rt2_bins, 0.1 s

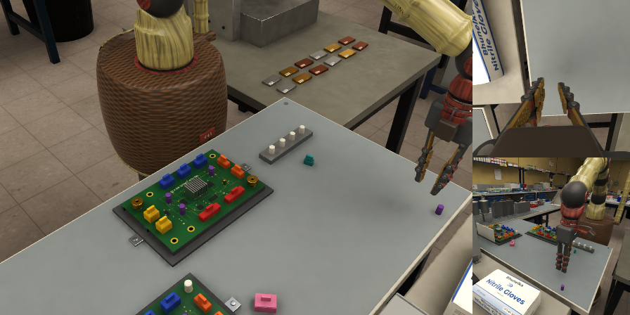R 806 89 979, -2 -1 -100, -100 0 2, 29. Base. Camera 994 -690 1610, -53 55 -65, 71 70 1

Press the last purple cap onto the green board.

0 136 133 121 128 128 128 199 128 128 128
